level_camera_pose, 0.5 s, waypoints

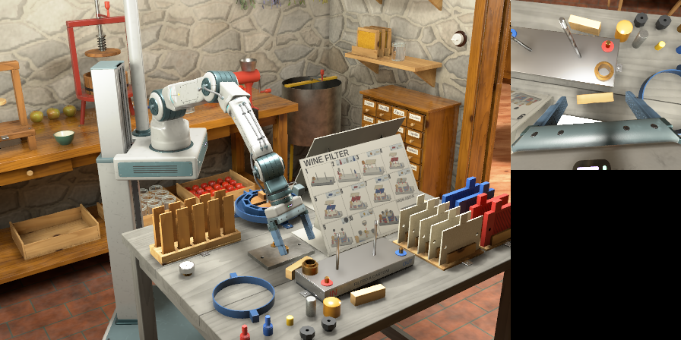R 97 794 1448, 32 89 -31, -69 0 -72, 110. Base. Camera 882, -1 37 93, 100 2 0
R524699612532589469431500428110 B500500500

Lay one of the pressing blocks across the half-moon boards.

R525716613533588467431499427110
